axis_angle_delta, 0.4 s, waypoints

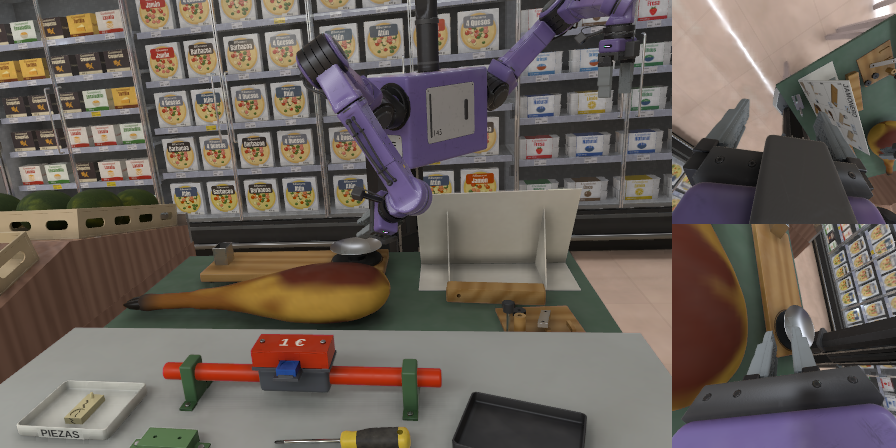R 168 -380 989, -85 6 -53, -43 50 75, 24. L 475 207 1253, 0 0 -100, 0 -100 0, 94. Base. Camera 1122 -1173 1383, -77 57 -29, 62 78 -9

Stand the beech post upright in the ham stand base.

right position: 17.1 0.0 0.0; rotation: -0.96 -0.26 0.13 36.7
left position: 0.0 0.1 0.0; rotation: -0.70 0.71 -0.09 0.1
base: 0.0 0.0 0.0
